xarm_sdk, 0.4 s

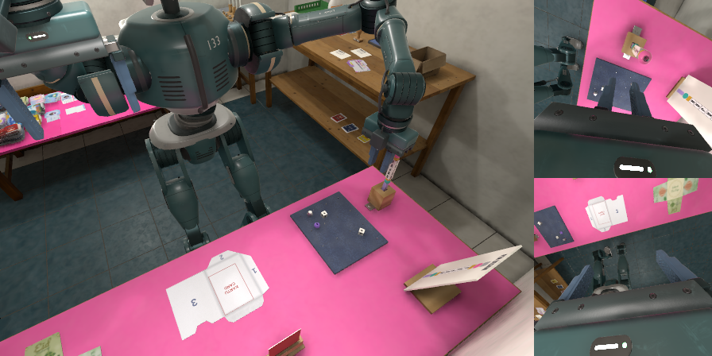R 416 -220 487, 0 0 -100, 0 -100 0, 110. L 477 329 185, 0 1 -100, 99 16 0, 26. Base. Camera 817 -159 702, -61 31 -73, 47 88 -3
right.set_servo_cartesian([415.8, -220.4, 486.8, -180.0, 0.1, 0.0])
right.set_gripper_position(850)
left.set_servo_cartesian([476.5, 329.3, 184.8, 179.9, -0.4, 99.3])
left.set_gripper_position(201)
base.move(0.0, 0.0, 0.0)

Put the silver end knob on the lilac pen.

right.set_servo_cartesian([415.8, -220.5, 486.9, -180.0, 0.1, 0.0])
left.set_servo_cartesian([461.9, 286.3, 150.1, 179.9, -0.2, 116.4])
